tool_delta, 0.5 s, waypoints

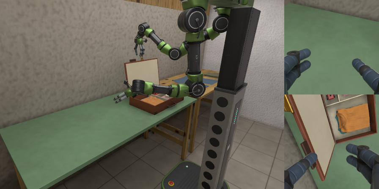R -25 198 1582, 1 100 0, 60 -1 -80, 51, tips 0 -34 146, 12 34 147, -12 34 147. L -141 435 1081, -71 59 38, 49 2 87, 74, tips 0 46 146, 12 -45 147, -12 -45 147. Base. Camera 665, 1 35 94, 100 -2 0

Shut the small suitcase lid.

R475445495501500491499t500500500i500500500m500500500 L500500500500500500501t500500500i500500500m500500501 B500500500
